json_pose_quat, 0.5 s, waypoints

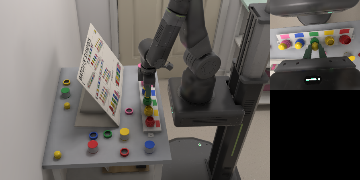R 277 1 84, 0 0 -100, -1 100 0, 23. Base. Camera 385 1047 1013, -4 -75 -66, -100 5 0
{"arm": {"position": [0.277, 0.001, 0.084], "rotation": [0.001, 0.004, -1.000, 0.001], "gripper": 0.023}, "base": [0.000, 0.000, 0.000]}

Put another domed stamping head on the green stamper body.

{"arm": {"position": [0.277, -0.001, 0.071], "rotation": [0.002, 0.004, -1.000, 0.001], "gripper": 0.018}}
